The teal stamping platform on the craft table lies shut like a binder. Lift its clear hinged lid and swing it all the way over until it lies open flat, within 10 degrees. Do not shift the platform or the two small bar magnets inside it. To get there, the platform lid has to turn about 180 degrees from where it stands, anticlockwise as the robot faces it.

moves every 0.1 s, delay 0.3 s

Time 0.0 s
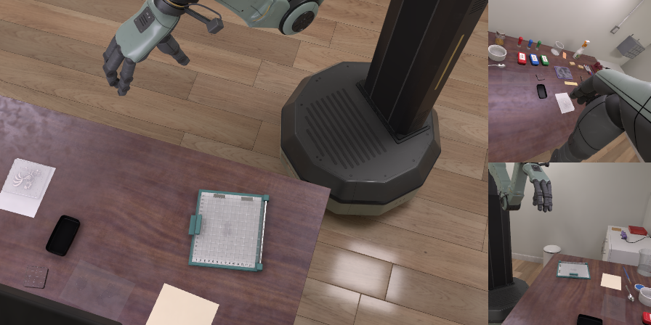C565 R452764423500600500411500454115t519487648i527625649m505626650r484626645e523772471

hold
R502506492497502499500t500503501i500496501m500496500r500496500
R504515480492506496500t500507501i500493501m500493500r500493500
R506524473488509494500t500510501i500491500m500490500r500490500
R506528472487510494500t500511500i500491500m500490500r500490500
R506530474486510494500t500510500i500490500m500489500r500490500
R505532476486511494500t500510500i500490500m500489500r500490500
R505533478486511494500t500510500i500489500m500489500r500489500
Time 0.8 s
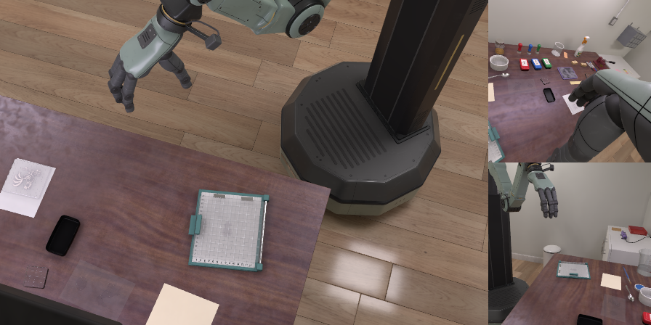C565 R455773412507599485407501464098t520498649i527614650m505615650r484615645e528777472

R505534478486510494500t500511500i500490500m500489500r500489500
R505536478486510494500t500511500i500489500m500489500r500489500
R505537479486511494500t500510500i500489500m500489500r500489500
R506539481486511494500t500509500i500489500m500489500r500489500
R506540481486511494500t500509500i500495500m500494500r500490500
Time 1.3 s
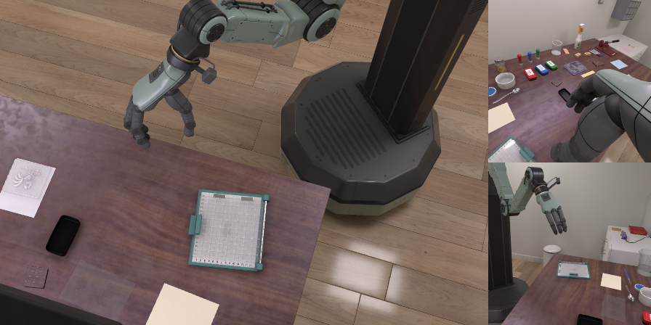C565 R458791398514590458402507483064t520514649i527597650m505597650r484598645e538785476

R505542481486511494500t500509500i500495500m500495500r500495500
R504545482486511494500t500503500i500496500m500496500r500497500
R504548483487510494500t500503500
R505550484487510494500t500506498i500495499m500498499
R505550487488509495500t500501500i500499500m500499500
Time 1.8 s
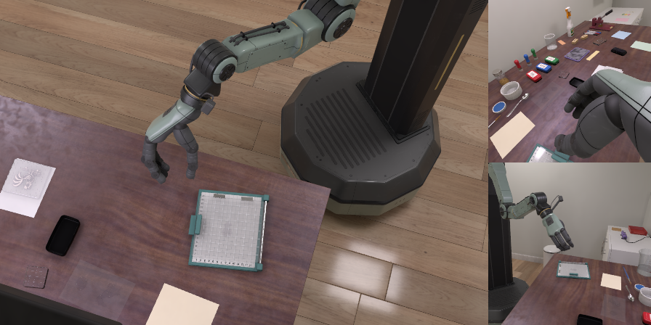C565 R461813386514574434402518500039t520527649i527586650m505586650r484586645e548792481

R503548490491507497500
R502542493495504499500t500498501
R501534496
R500522499500501500500
R500510500
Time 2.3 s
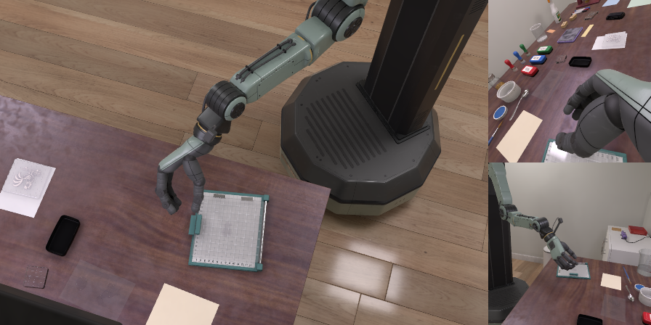C565 R463839379510559420404527509036t519528649i527583650m505584650r484585645e552794482

hold
R500500500
hold
hold
R500501499
R500509492
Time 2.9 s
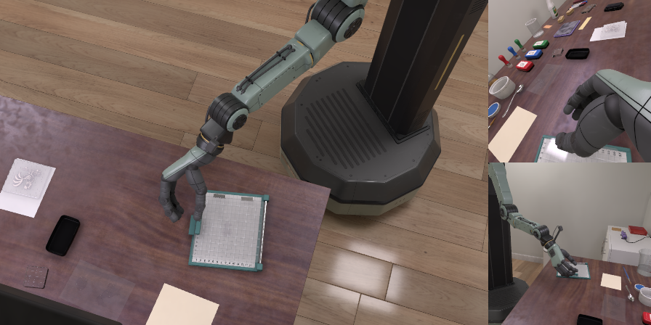C565 R463845378509559420404527510036t519529649i527583650m505584650r484585645e552793481

R500517484
R501518485
R503515489
R505509494
R505504497
R504502498
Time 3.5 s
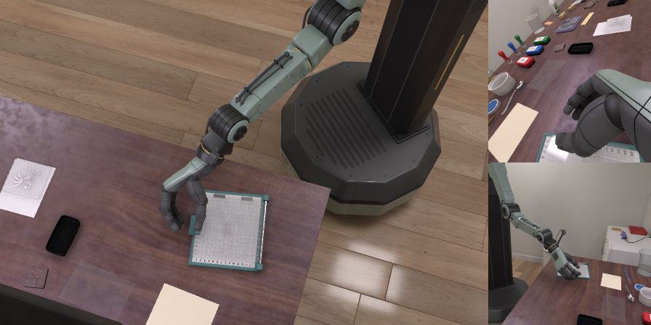C565 R464852373509559420404527509036t519529649i527583650m505584650r484585645e549790476

R504501499
hold
hold
hold
R501500499
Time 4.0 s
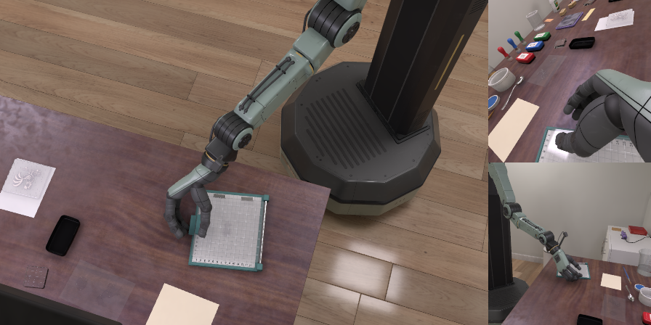C565 R466854371509559420404527510036t519529649i527583650m505584650r484585645e550791476

R502500499
Rr500499500
hold
hold
R501500500
Rr500497499
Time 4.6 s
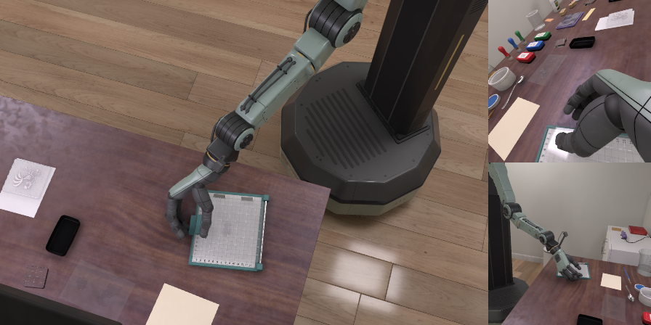C565 R467853371509559420404527510036t519529649i527583650m505584650r484586646e550791476

R501497500
R501494500
R501490500
R501487500r500496499
R502484500
R503481500
R505478499r500495500
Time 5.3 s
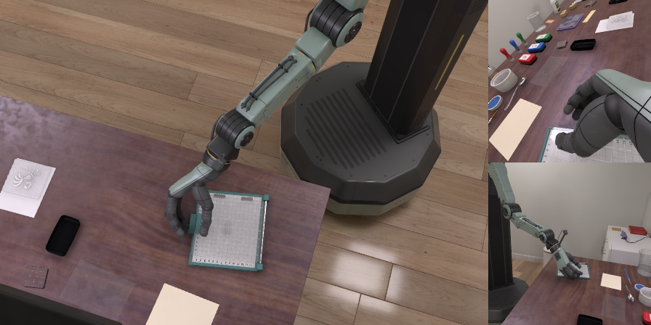C565 R467850371509559420404527510036t519529649i527583650m505584650r484586645e551792477

R507475499
R510471499
R514467498r500496499
R519467497
R521470497
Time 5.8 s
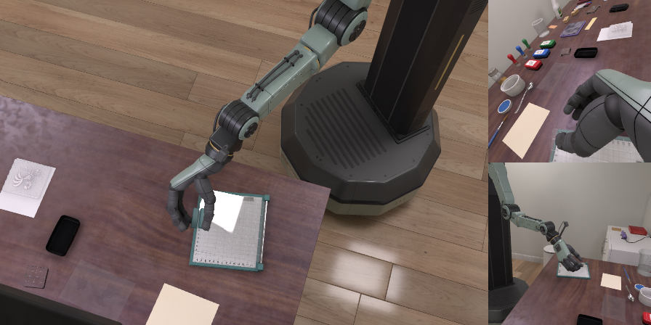C565 R470836371509559420404527510036t519529649i527583650m505584650r484584646e554794479

R513482498
R504494499r501499499
Rr501500500
R499500500r500501500
hold
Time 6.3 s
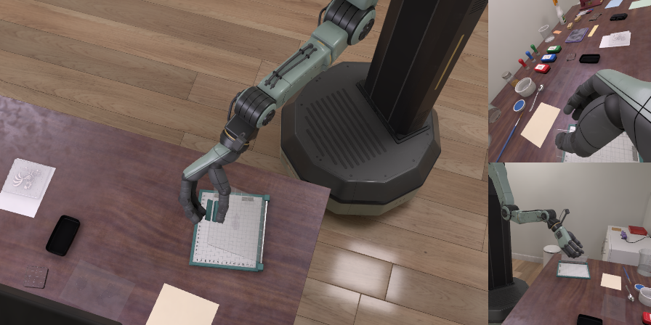C565 R478824370509559420404527510036t520529649i527583650m505583650r484582645e558795481

Rr500501500
R502498500r500501500
R512490498501500500500
R524482495502500500500
R535481491505499502500
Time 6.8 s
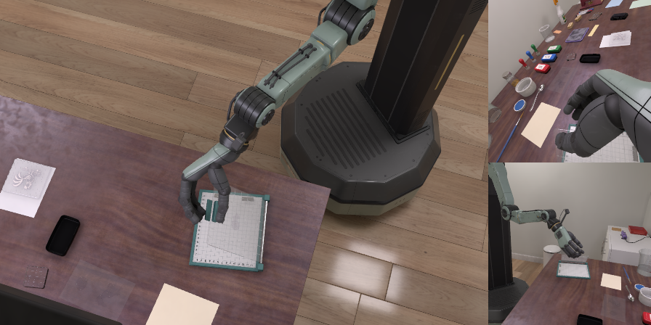C565 R478824370509559420404527510036t520529649i527583650m505583650r484584645e559795481

R541485488508497505500
R543495486511496508500
R543505485512495510500
R539509485512494511500
R533511487512493512500
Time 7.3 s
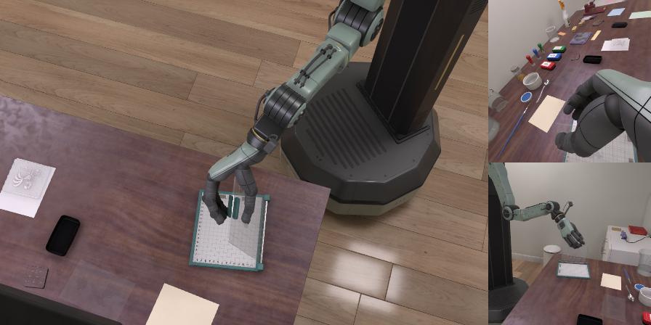C565 R496817366506569428402519509036t520529649i527583650m505584650r484584645e566797479

R528511489511493512500
R525510489511493513500
R522508489510493514500
R520506489509493514500
R519507489508494514500
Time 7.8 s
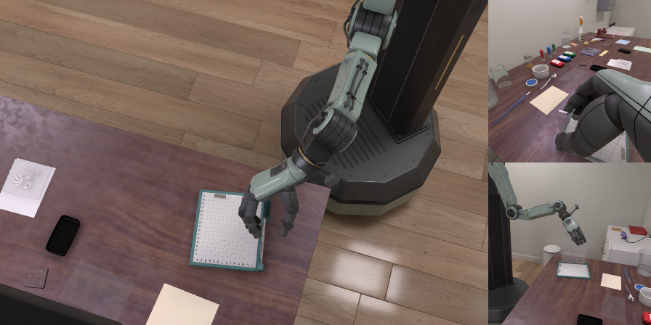C565 R514823360495583445400493499036t520529649i527583650m505584650r484584645e573797476

R519507488507494515500
R520509489505493516500
R521511490504493516500
R522514492502493516500
R523517494499492516500
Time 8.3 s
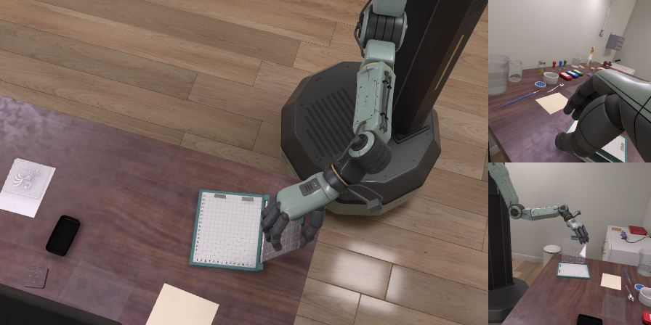C565 R524827354476586455408466484036t519528649i527583650m505584650r484584645e579796474

R524522496497491516500t500501499
R524526497496490514500
R522532498496491510500
R519536498497493506500
R514533498
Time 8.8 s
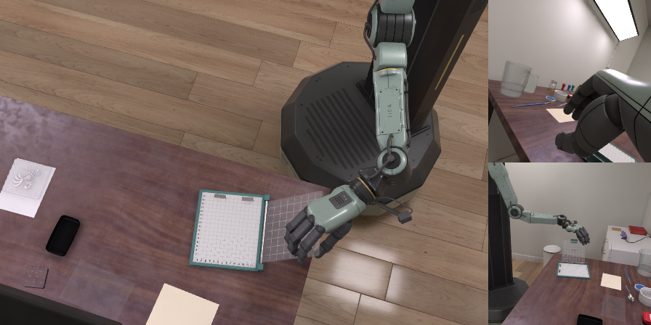C565 R537837351459575448426439472036t520528648i527583650m505584650r484584645e583798477

R510528499t500501500
R507522499500500500500
R504517500
R503509500
R503503500
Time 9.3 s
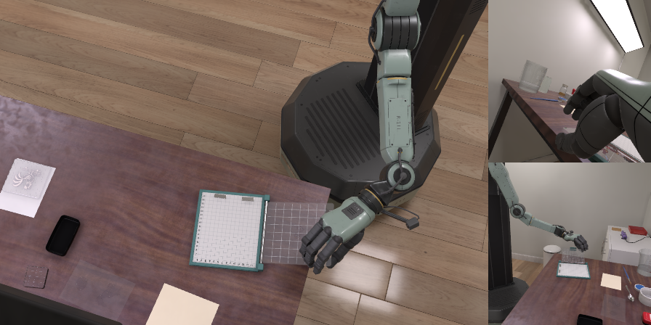C565 R544854350457571444431434469036t519528648i527583650m505584650r484584645e585796472

R503500499t500501501
R503500500
R503499500
R503499500
R503500499
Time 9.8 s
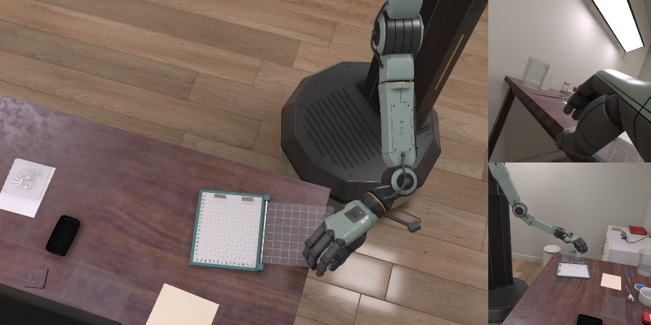C565 R546857350457571444431434469036t519528649i527583650m505584650r484584645e586795470

R504499499t500501499
R505496500
R506494500
R504495500t500499500
hold
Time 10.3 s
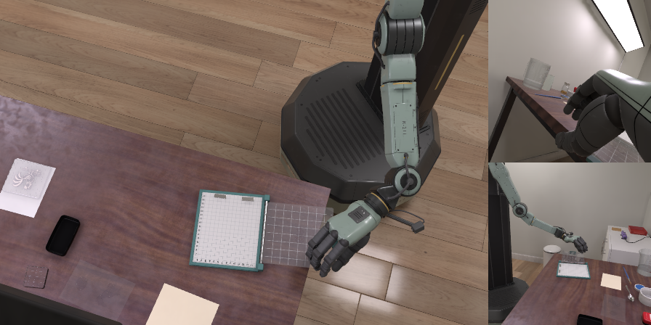C565 R548856350458571444431434469035t520529649i527583650m505584650r484584645e587795470

hold
hold
R503487500499499500500t500497500i500503500m500503500r500504500
R506472500498498499500t500493500i500507500m500507500r500507500
R505464501496496498500t500490500i500510500m500510500r500510500
R503461502493493497500t500489500i500511500m500511500r500510500
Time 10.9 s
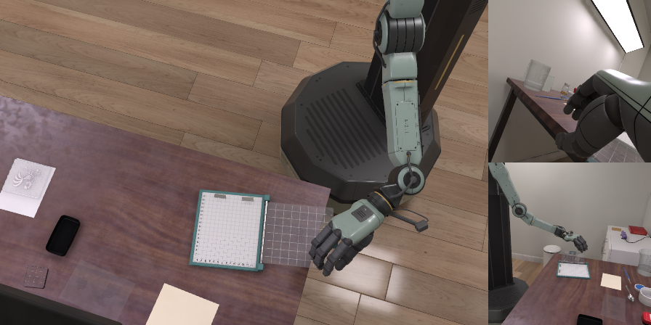C565 R549854350458571444431434469036t519529649i527583650m505584650r484584645e587796473

R501461504491491496500t500489500i500511500m500511500r500511500
R499462506489490496500t500489500i500511500m500511500r500511500
R499469507489490496500t500489500i500511500m500511500r500511500
R499478508490491496500t500489500i500511500m500511500r500511500
R500488506493494497500t500489500i500510500m500510500r500511500
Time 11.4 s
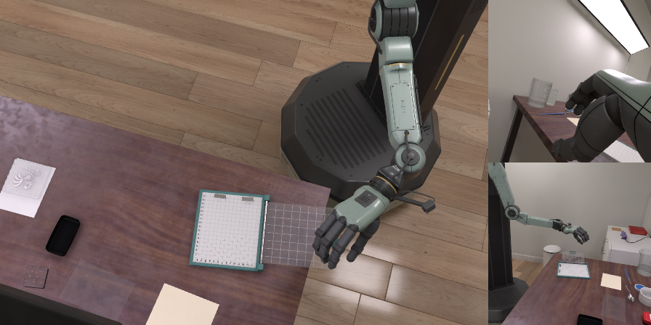C565 R552834351469566432431435468066t519514649i527599650m505599650r484600645e585801488

Rt500489500i500510500m500510500r500510500
R500499500t500489500m500511500r500510500
R500500500499500500500t500489499i500506500m500511500r500508500
Ri500505500r500508500
Ri500506499
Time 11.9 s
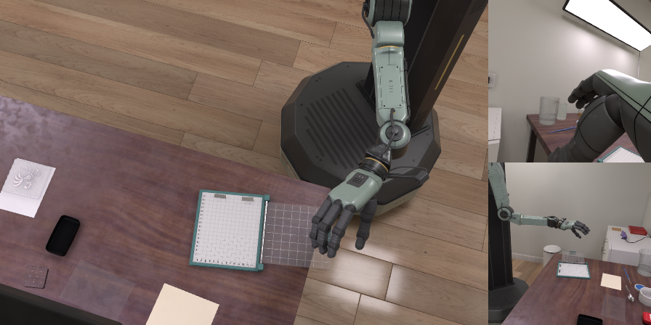C565 R552825353481559421431435468101t519496649i527617650m505616650r484617645e584802495

R499500500
hold
hold
hold
hold
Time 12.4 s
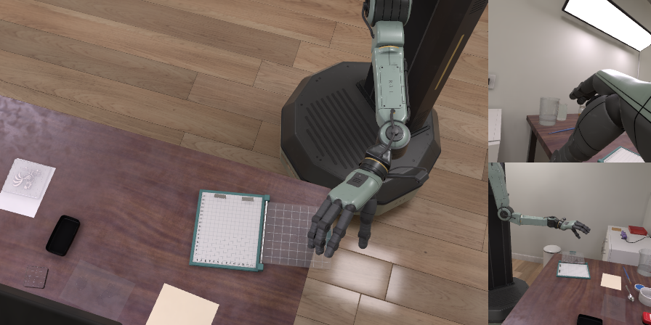C565 R552825353481558421431435469115t519487647i527625649m505625650r484627646e584802495

hold
hold
hold
hold
hold
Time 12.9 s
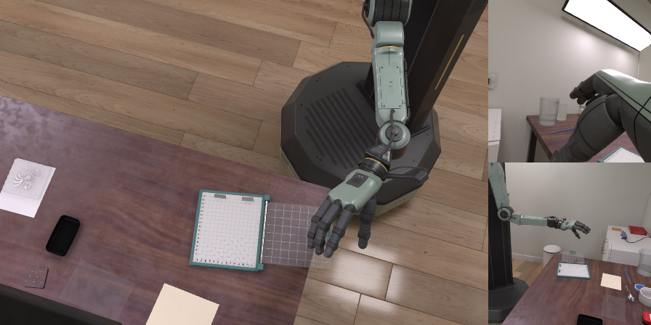C565 R552825353481558421431435469115t519487647i527625649m505625650r484627646e584802495

hold
hold
hold
hold
hold
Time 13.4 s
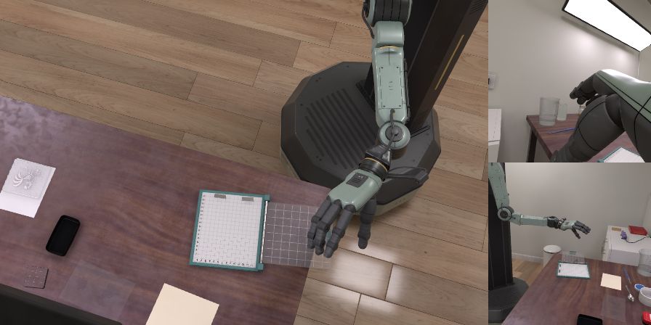C565 R552825353481558421431435469115t519487647i527625649m505625650r484627646e584802495

done
